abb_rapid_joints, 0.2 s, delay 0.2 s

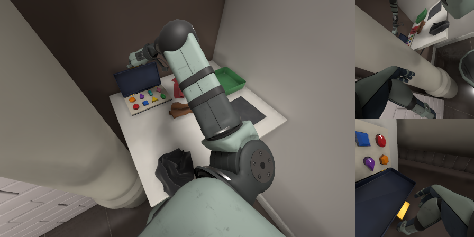R joints 123 10 -43 67 -67 8 -73, 674 -343 163, 72 -21 -66, 30 95 2, 47, tips 13 -1 104, 13 80 105, 5 37 63, -8 34 56. L joints 102 107 121 137 83 -41 -100, 270 329 164, 1 0 -100, -58 82 -1, 81, tips 13 10 103, 18 -89 104, 3 -90 105, -11 -90 102. Torso joints 669. Base. Head -46 54. Camera 104 -51 552, 41 -42 -81, -72 -70 0
T_ROB_R: MoveAbsJ [123.3,9.5,-43.1,67.1,-67.0,8.2,-73.2], vmax, fine, tool0;
T_ROB_R: g_MoveTo 46.6;
T_ROB_R: Set_thumb [12.6,-0.9,104.1];
T_ROB_R: Set_index [12.7,80.0,105.3];
T_ROB_R: Set_middle [5.2,36.8,62.6];
T_ROB_R: Set_ring [-8.4,33.8,55.8];
T_ROB_L: MoveAbsJ [102.5,106.8,120.9,136.9,82.5,-41.4,-99.7], vmax, fine, tool0;
T_ROB_L: g_MoveTo 80.6;
T_ROB_L: Set_thumb [12.6,10.3,103.3];
T_ROB_L: Set_index [17.7,-89.0,104.3];
T_ROB_L: Set_middle [3.4,-89.5,105.3];
T_ROB_L: Set_ring [-10.5,-90.1,102.1];
Set_torso [668.9];
Set_base [0.0,0.0,0.0];
Set_head [-45.7,54.3];

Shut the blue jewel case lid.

T_ROB_R: MoveAbsJ [122.3,10.2,-42.9,64.7,-67.3,7.9,-74.1], vmax, fine, tool0;
T_ROB_R: Set_thumb [12.5,-0.5,104.4];
T_ROB_R: Set_index [12.6,80.0,105.3];
T_ROB_R: Set_middle [5.2,36.8,62.9];
T_ROB_R: Set_ring [-8.4,33.7,56.0];
Set_base [-0.2,-0.1,0.0];
